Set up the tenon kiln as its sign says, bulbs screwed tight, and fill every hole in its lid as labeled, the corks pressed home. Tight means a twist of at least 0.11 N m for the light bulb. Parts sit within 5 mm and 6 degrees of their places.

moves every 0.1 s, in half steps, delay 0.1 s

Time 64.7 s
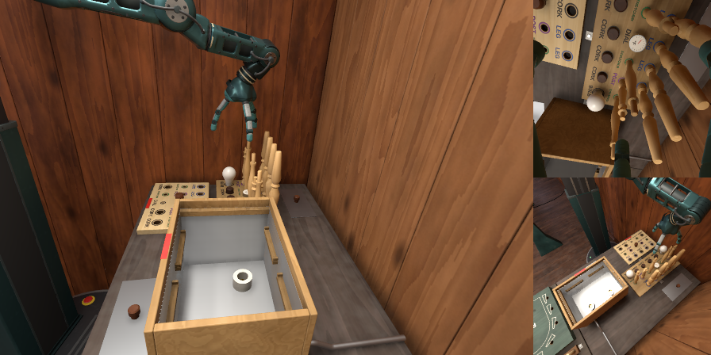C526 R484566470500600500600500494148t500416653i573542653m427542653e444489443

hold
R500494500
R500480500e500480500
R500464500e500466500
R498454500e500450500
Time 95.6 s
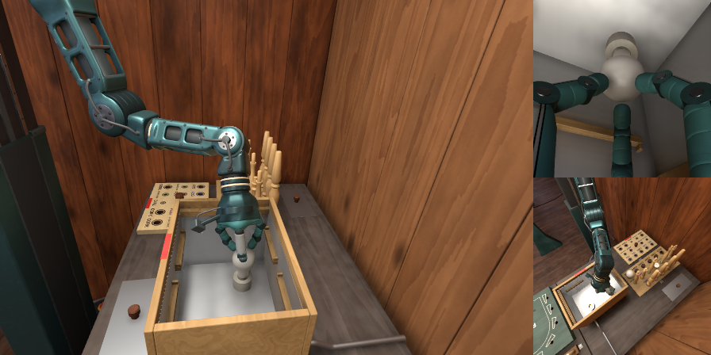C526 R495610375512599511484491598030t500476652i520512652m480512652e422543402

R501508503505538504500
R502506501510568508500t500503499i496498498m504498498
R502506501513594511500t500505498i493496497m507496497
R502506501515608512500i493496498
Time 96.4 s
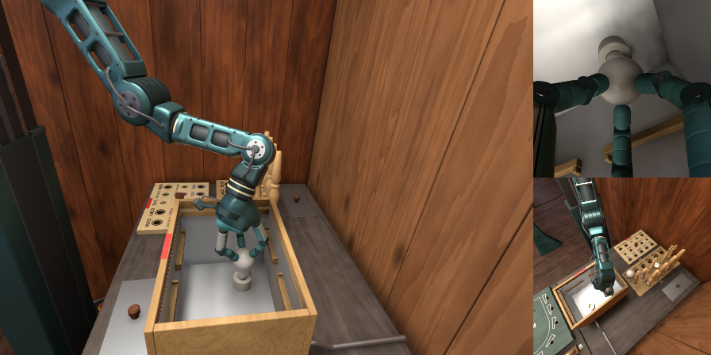C526 R496611376513599511585483550029t500477652i519511652m480511651e444530394

R501506498516614514500
R498506499516614514500
R497506501516612514500t500506498i495497498m504498500
R497506501516612514500m503498500
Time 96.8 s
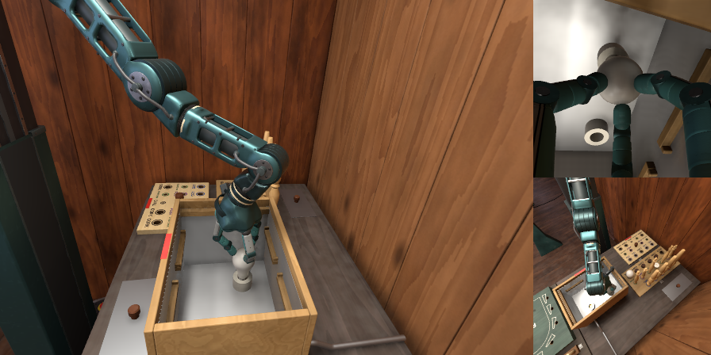C526 R496611375514599510595490469029t500475652i519511652m482511650e451522385

R497506501516614514500m505497499
R499506502517614513500
R499506502517614513500
R499506502517612513500
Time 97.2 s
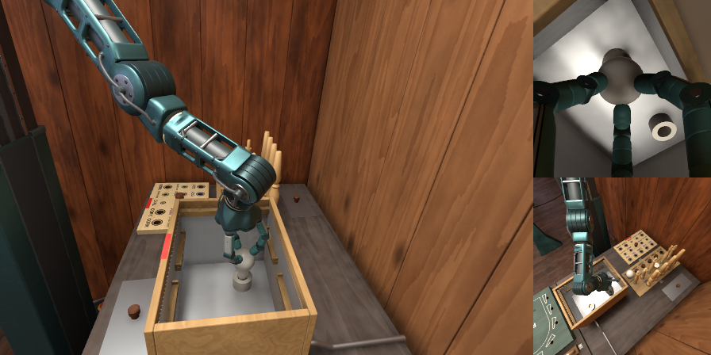C526 R496611375513599510540504409029t500476652i519511651m481511651e441529382

R499508502517612513500
R501508503517614513500
R501508504517614513500
R501508504515612512500
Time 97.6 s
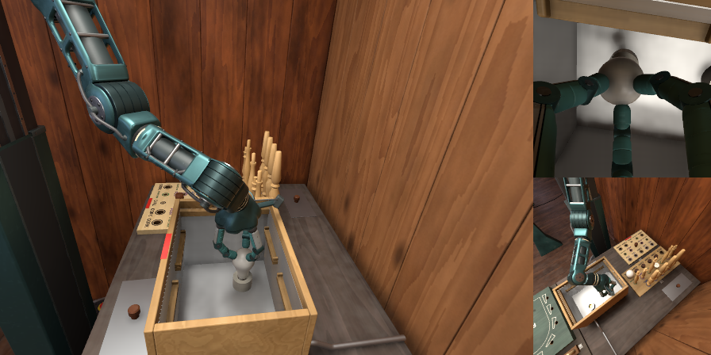C526 R496611375512599510459514410027t500477652i518510651m481511652e427539388

R501508504515612512500
R501508504515610512500t500503499
R501508504516604510500m507496497
R501508504514596509500
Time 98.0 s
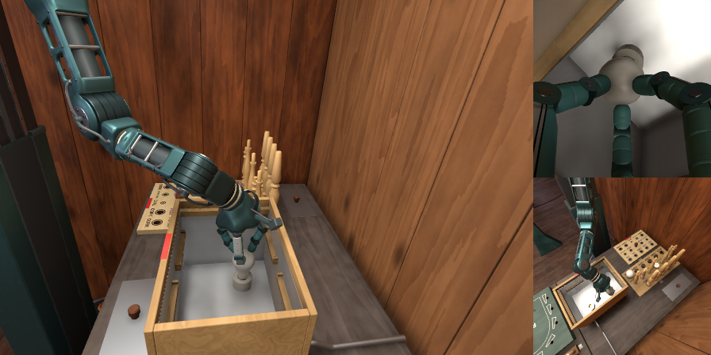C526 R495611375512599510406514470026t500479651i518510650m480511652e415544397

R503508503512582509500
R503508503509560505500
R503508503506532502500
R504508501502512501500
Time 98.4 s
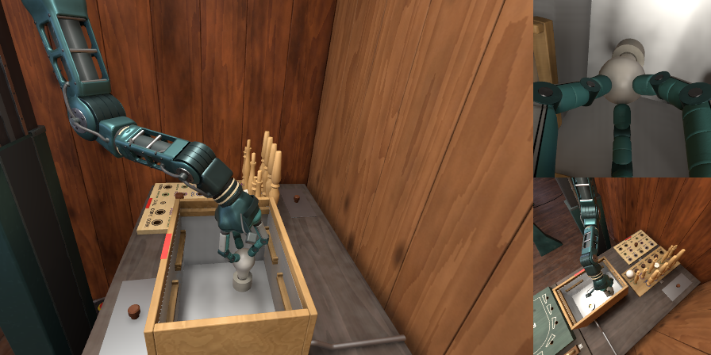C526 R495611375513599511403510522026t500480651i518510651m481511652e412545400

Rm506497498
hold
R504504501
R502494501
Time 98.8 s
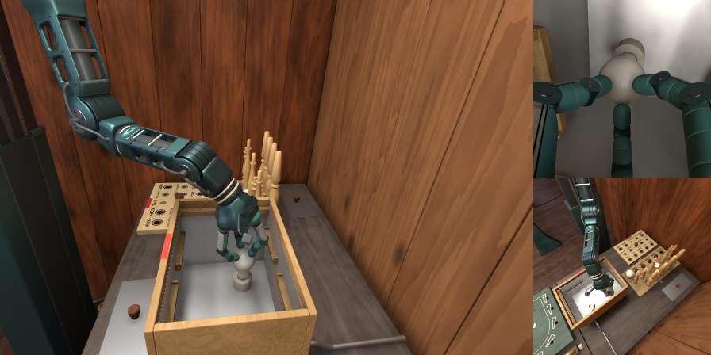C526 R495611375513599510403510524026t500480651i518510651m481511652e412545400

R500486500502494501500
R500490500499470497500t500496502i503502502m497502501
R500496500494444493500
R498500499490422492500m495503502
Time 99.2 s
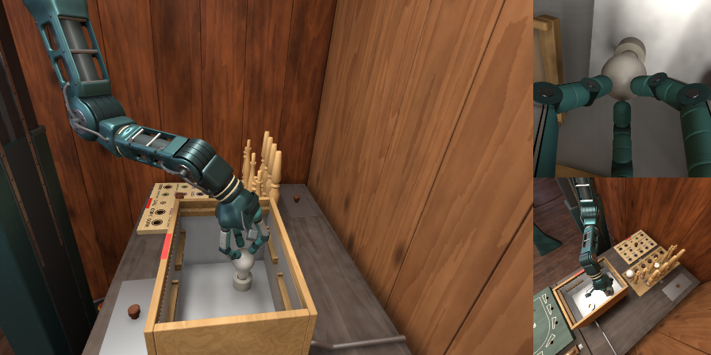C526 R495609375512599511401512502027t500478652i519511652m482511652e413545399

R498500499488408491500
R501500498487398489500
R503500499488392487500
R503500499488390487500
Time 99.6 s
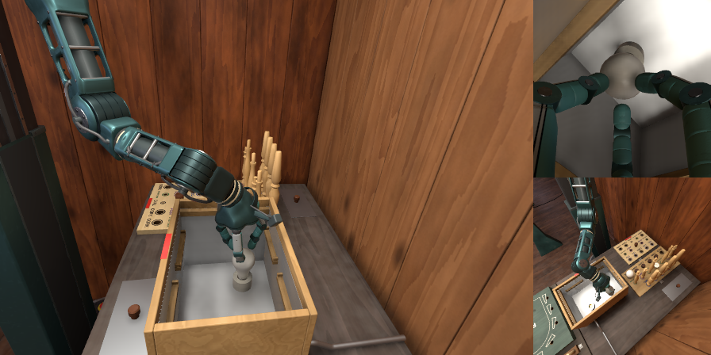C526 R495609375512599511427516434030t500476653i520512653m480512652e421542392

R503500499488388487500
R501500498485388488500
R500498500485390488500
R500500500487390489500
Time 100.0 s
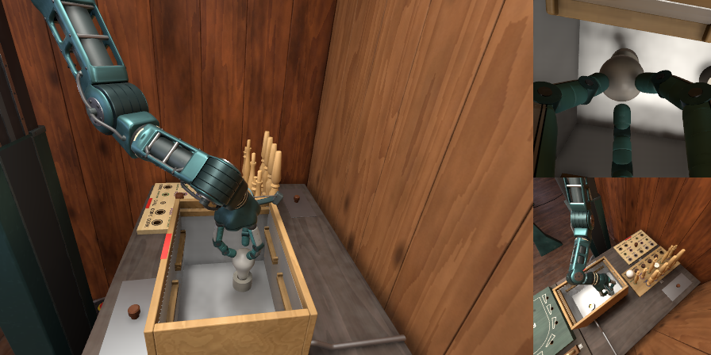C526 R495609375513599510502510401030t500476653i520512653m480512652e434534384

R500500500487390489500
R502498501487390489500
R501498503485388488500
R501498503485390488500
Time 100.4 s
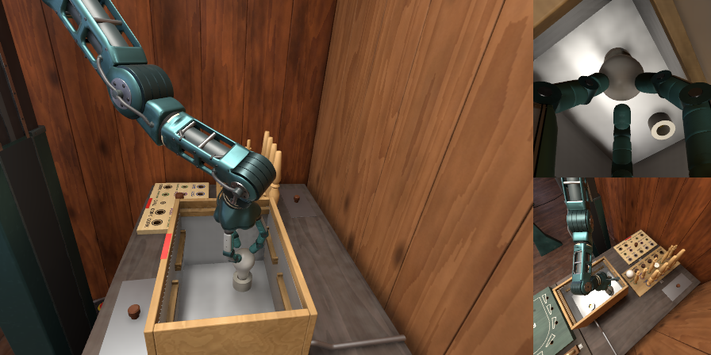C526 R495609375513599511575498434030t500476653i520512653m480512652e447525383

R499500502485390488500
R500500500485388488500
R500500500485388488500
R500500500485390488500
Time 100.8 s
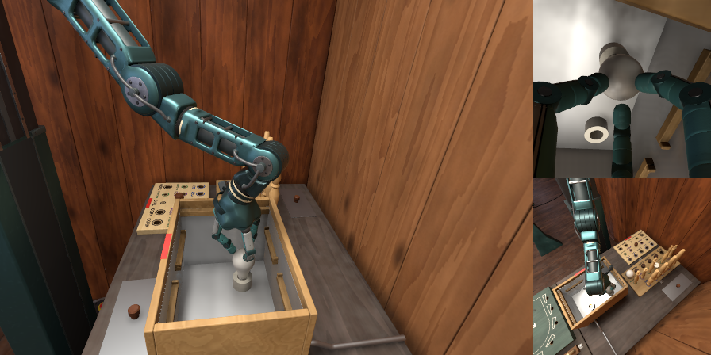C526 R495609375513599511598486512030t500476653i520512653m480512652e447528391

R499500502485390488500
R499500502485390488500
R499500502485390488500
R497502501485390488500
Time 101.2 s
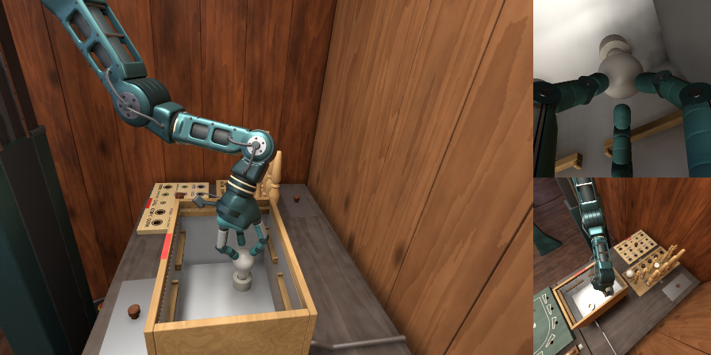C526 R496609375512599511555484582030t500476653i520512653m480512652e435537398

R497502501488392487500
R498504499489408490500
R500506500490430492500
R502512501494460493500
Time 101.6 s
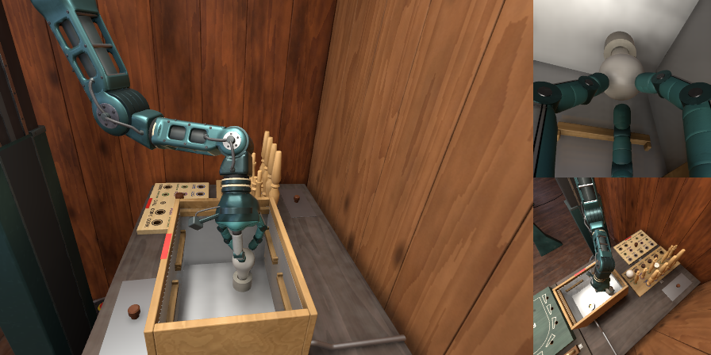C526 R495610375512599511490490599030t500476653i520512653m480512652e423542401

R501516503499490497500
R501512503504522501500
R501508503507550505500
R501508503509580510500
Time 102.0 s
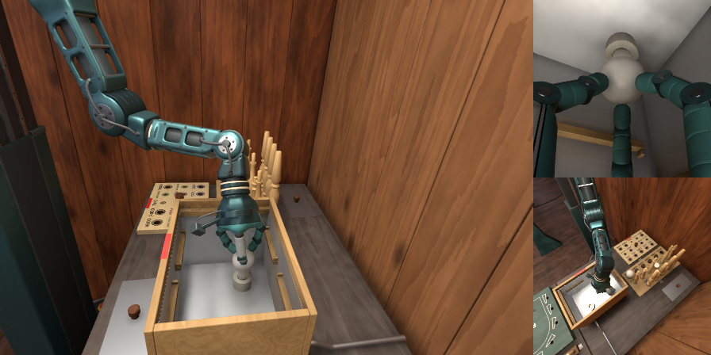C526 R495611375513599511501489599031t500476653i520512652m480512652e425542401

R502508501514602514500
R502508501514610514500
R502506501514614514500
R502508501514614514500t500501500
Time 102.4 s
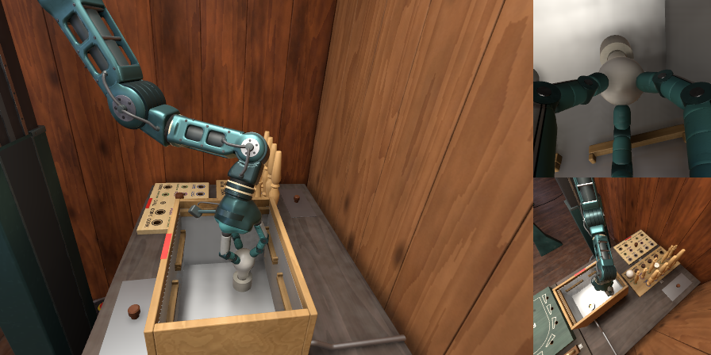C526 R496612375513599511571483568032t500476652i521512653m480512652e439534397

R502510501516612514500
R502510501516614514500
R502512501516614514500i498499499
R499512502516612514500
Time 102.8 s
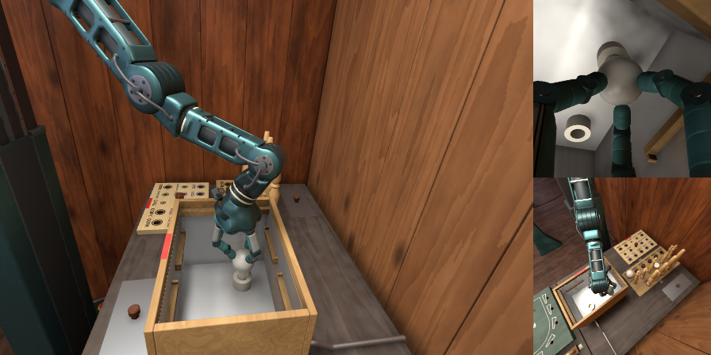C526 R496612375513599510599488492033t500475653i522512653m479512652e452522388

R499510502516610514500t500503499m500500501
R501512503514610514500i497498499e499484461
R501512503514612514500t500504499e458532480
R500512500515614512500t500505499e428566499
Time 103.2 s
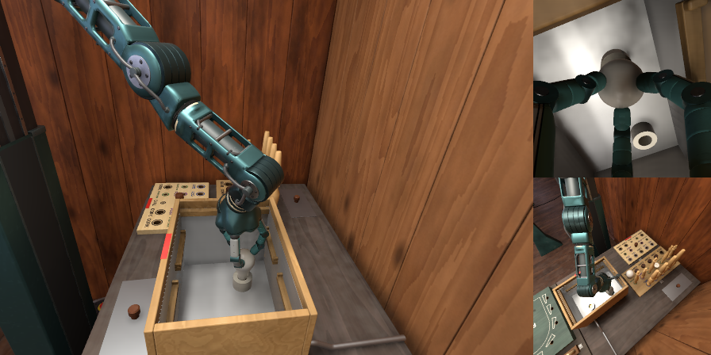C526 R496613375512599510562500422035t500473653i521512652m477513653e451520380

R499512502515614512500t500507499e419572511
R499512502517614513500i498499501m503498500
R500512500517612513500t500508498m504498500
R500512500517612513500t500508498m505497500
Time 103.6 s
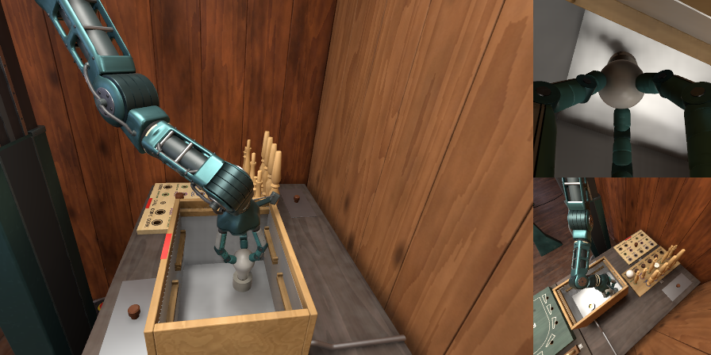C526 R496613375512599510483512402036t500473654i521512652m476514653e434534384

R499512502517614513500t500509497m506497499
R499512502515614512500i496498500m506496499
R499512502515612512500t500510496m507496498
R499512502515608512500m508495498
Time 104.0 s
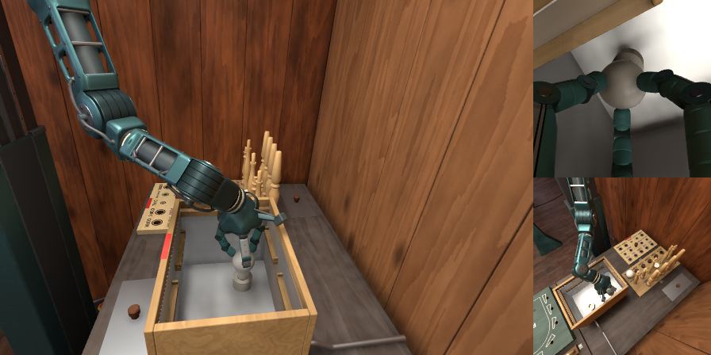C526 R496613375512599510416515448036t500475653i522513653m476514654e420542393

R499510502515600512500i495497499m509495497
R497510503514590509500t500509497m510494497
R497510503510578508500i493496498m511494496
R499510504508556507500m512493495
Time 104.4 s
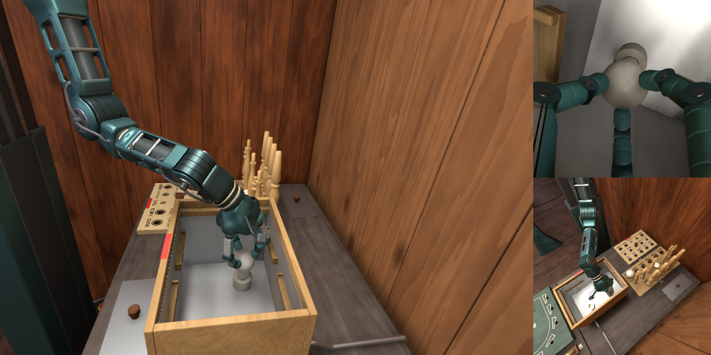C526 R496613375513599511401511511036t500477652i524514654m476514654e413545399

R499510504505528504500i492495497
Ri491495496m513493495
R499510504502504501500i490494496m513492495
Ri489494495m514492494
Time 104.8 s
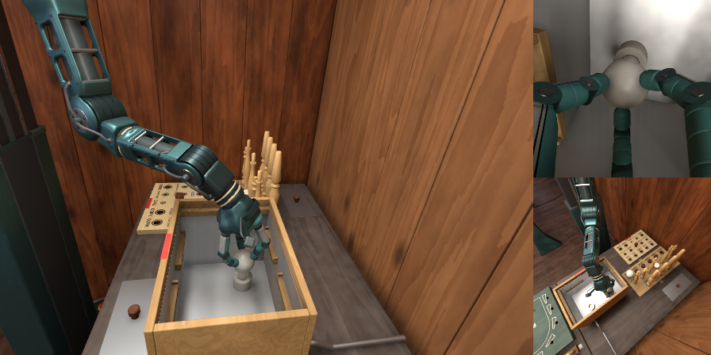C526 R496613375513599510403511523036t500477652i524514654m476514654e413545400

Ri488493495
R499502504t500507497m515491493
R497488503i487492495
R498472499501500503500m515491493
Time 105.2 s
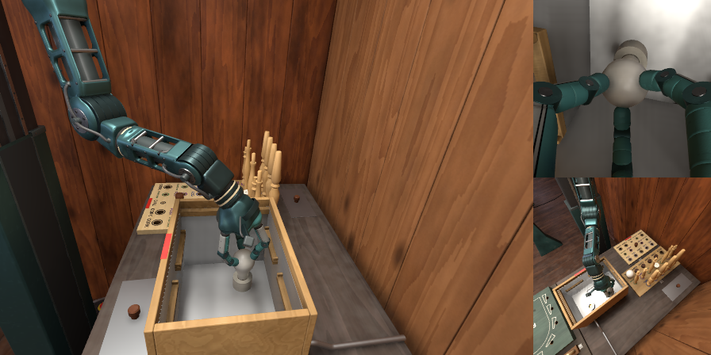C526 R496612375513599511403510523030t500479651i522513653m480511652e412545400

R496460492500498500500i488493495
R493452491498488499500t500492502i499499498m495503501
R486442491494474498500t500483503i514508503m482510505
R487428502490462498500t500479502i522512504m477514505
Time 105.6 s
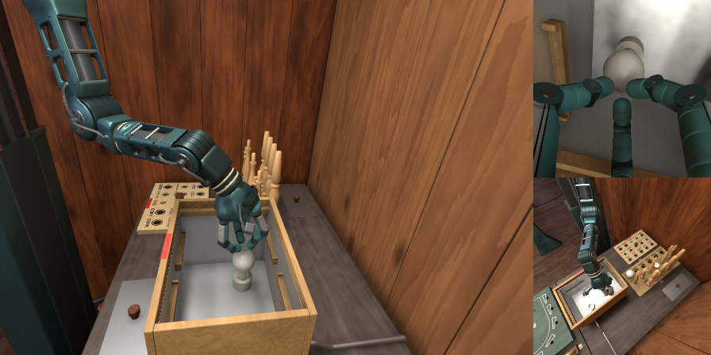C526 R494601374513599509402512513025t500475652i516509650m483510650e411546400

R488416521485450499500t500484501i519511503m482510503
R490414539483442500500t500492500
R491420554482438502500m495503500
R492438569482440502500
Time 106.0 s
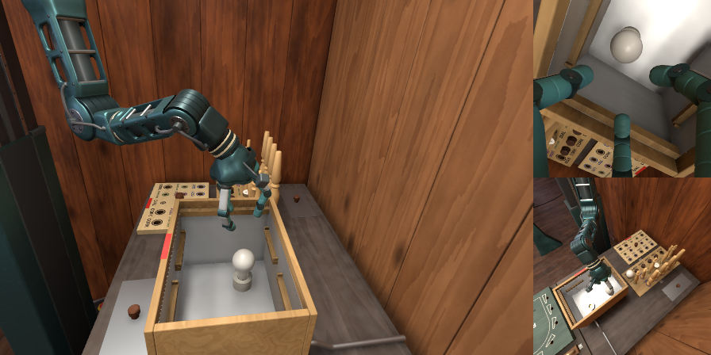C526 R492583381511599501405511471063t500460652i534520653m466520653e411546401

R487462587480442501500
R484488601480442501500
R483508609478442503500
R485524605478444503500
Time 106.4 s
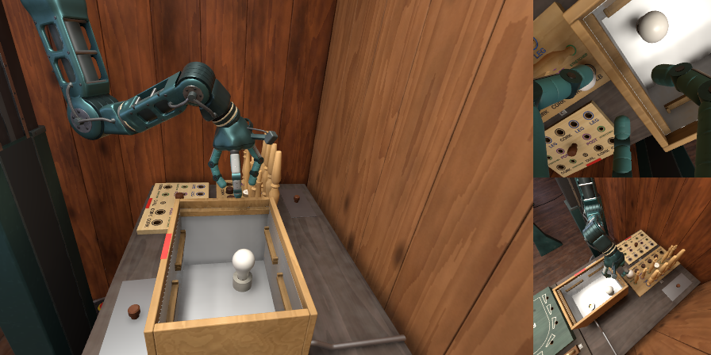C526 R489579401512599490427502432064t500460652i535520653m465520652e408546406

R487540587482450504500
R493560566485454507500
R497588550486454510500
R500602534486460508500
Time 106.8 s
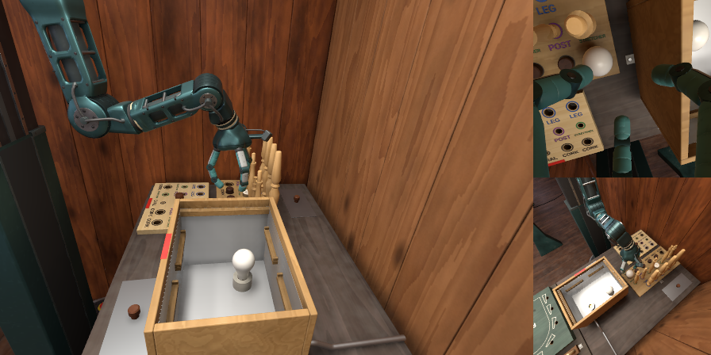C526 R487592417513597480456488411064t500460652i535520653m465520652e407547409

R501598522492468505500
R502586513494480504500
R501570504497490501500
R500556500t500505500i495497500m504498500
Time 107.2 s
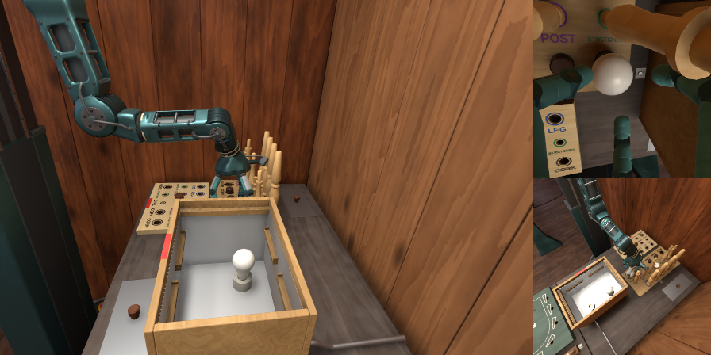C526 R487611420513596477472481406064t500460652i535520653m465520652e409546410

R501548498502500501500
R500538500t500505500m504498500
R500522500t500505500i495497500m504498500
R500510500t500505500i495497500m504498500
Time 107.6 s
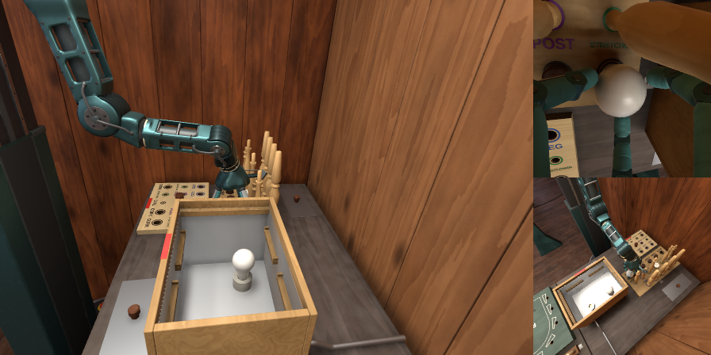C526 R487620420512597478473482406053t500466652i530517653m469518652e411546410

Rt500502500i495497500m501499500
Rt500502499i497498499m503498499
Rt500507498i491495497m509495497
Rt500512496i485492494m516491494
R500494500t500514495i483490492m518490493
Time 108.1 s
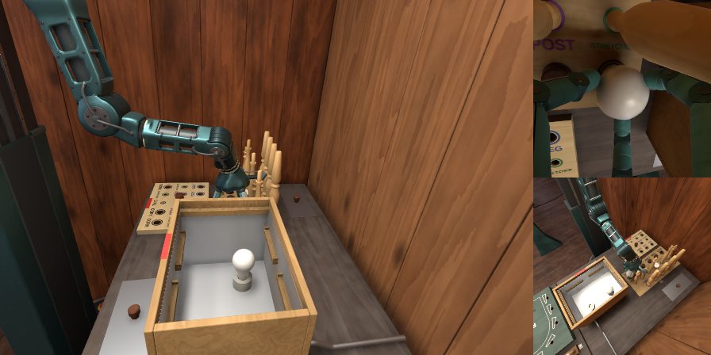C526 R487620420513597478472482406049t500468652i527516653m470517652e411546410

R500478500i484491493m517490494
R500460500
R497448501t500513496
R494436498
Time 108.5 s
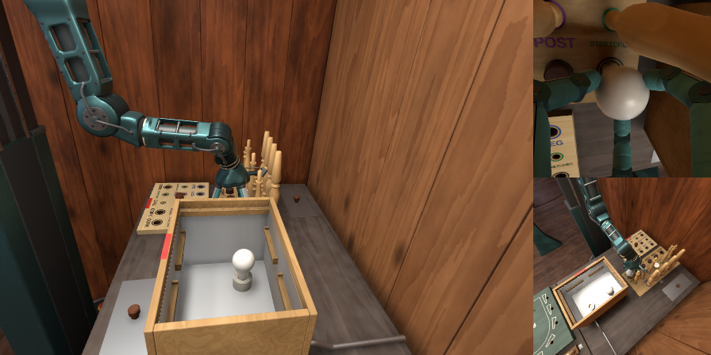C526 R487614420513597478472482406047t500469652i526515652m471517652e409546410

R486422491501502498500
R478410479503508497500
R472398466508514496500
R469392457510518497500
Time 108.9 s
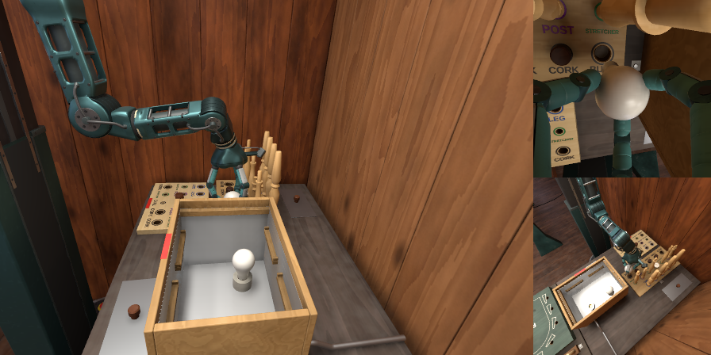C526 R484596417514597479469484406047t500469652i526515652m471517652e404547409

R467392450510520497500
R469396446511520498500
R470402442511520498500
R473418435508520496500
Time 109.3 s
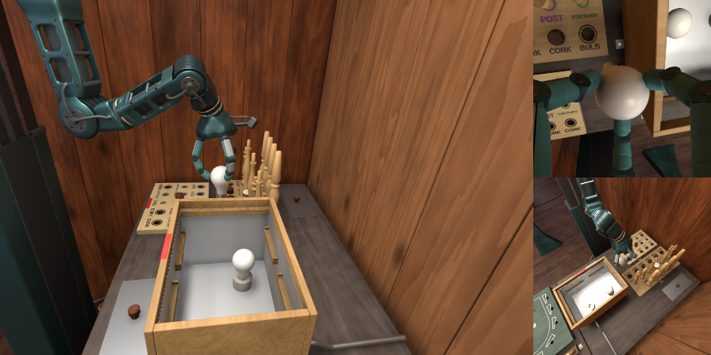C526 R477573406514598486455494411047t500469652i526515652m471517652e404547407

R476446425505518498500
R481474412503518499500
R482498398503518499500
R482514393503516499500
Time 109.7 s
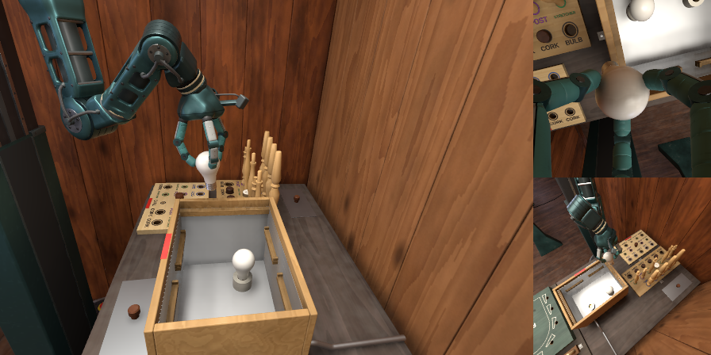C526 R472563389515598488443499418047t500469652i526515652m471517652e406547403

R485520403501514498500
R488518423498512499500
R491512448498508499500
R494508470500504500500
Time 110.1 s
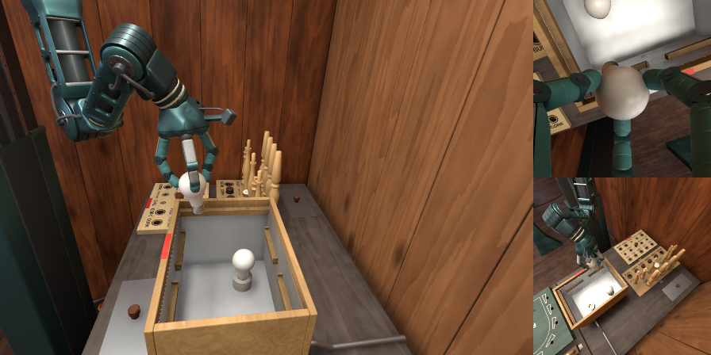C526 R468567370515598488436500424047t500469652i526515652m471517652e406546399

hold
R501500498
hold
hold
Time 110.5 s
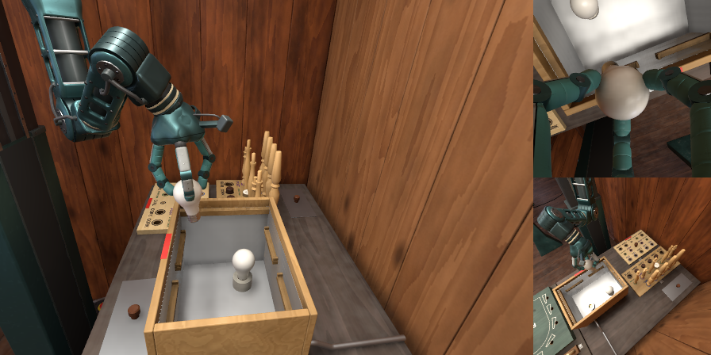C526 R468567367515598488435501424047t500469652i526515652m471517652e406546398

B503500501
B514500504
B530500509
Rm516489494 B544501515
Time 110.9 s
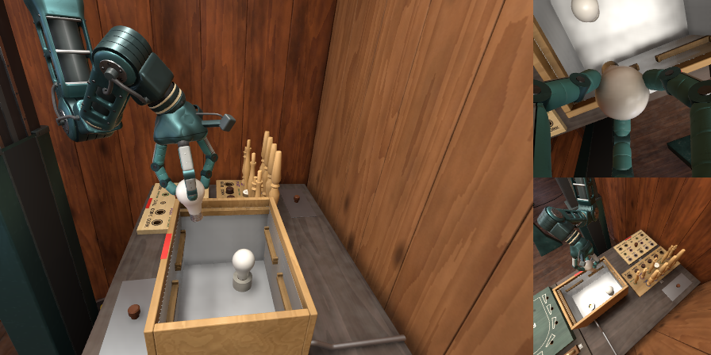C526 R472567368516598488435501424047t500469652i526515652m471517652e412546399

Rm516489494 B552501519
Rm516489494 B553501518
Rm516489494 B547501515
Rm516489494 B535501512
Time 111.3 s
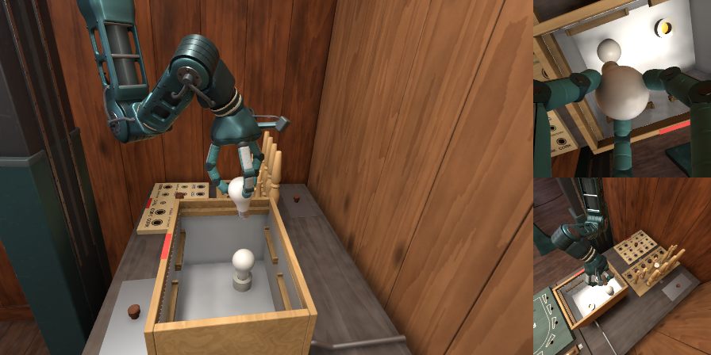C526 R499568376515598489439500421047t500469652i526515652m471517652e435546403

Rm516489494 B519501507
Rm516489494
Rm516489494
Rm516489494
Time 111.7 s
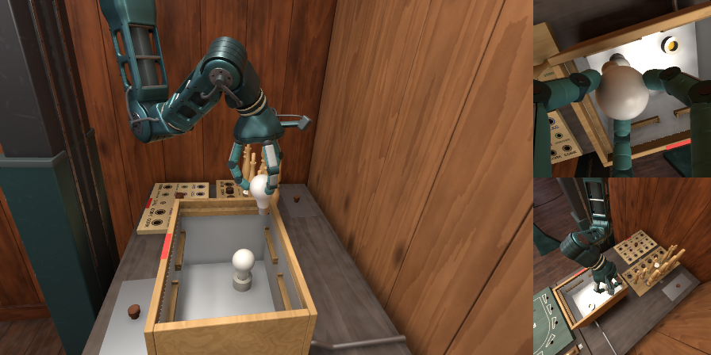C526 R503567378515598489440500420047t500469652i526515652m471517652e439546404

Rm516489494
Rm516489494
Rm516489494
Rm516489494
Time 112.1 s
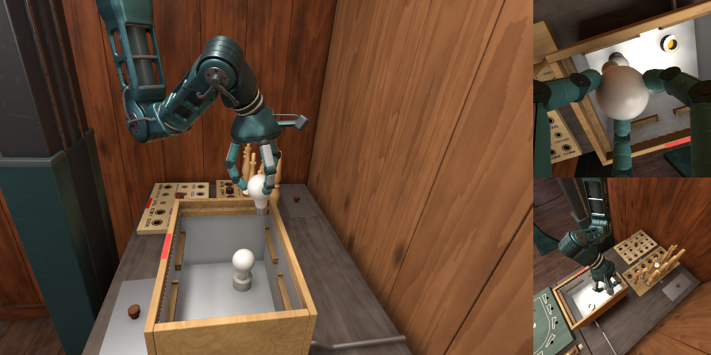C526 R503568378515598489440500420047t500469652i526515652m471517652e439546404

Rm516489494
Rm516489494
Rm516489494
R502508495500496500500m516489494 B500500500
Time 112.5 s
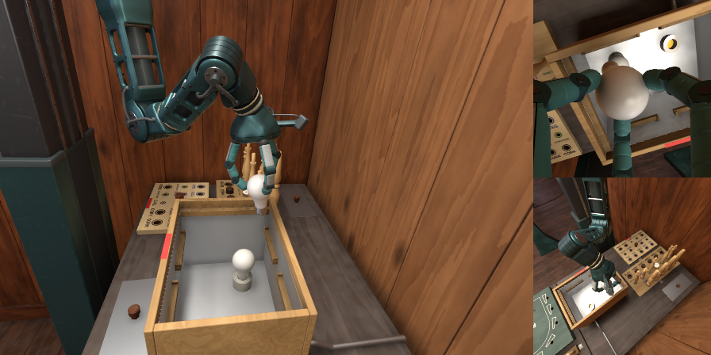C526 R503567377516598489440501420047t500469652i526515652m471517652e439546404

R501520483498492499500m516489494
R499538467495484498500m516489494
R496558450493474495500m516489494
R496574435490464493500m516489494
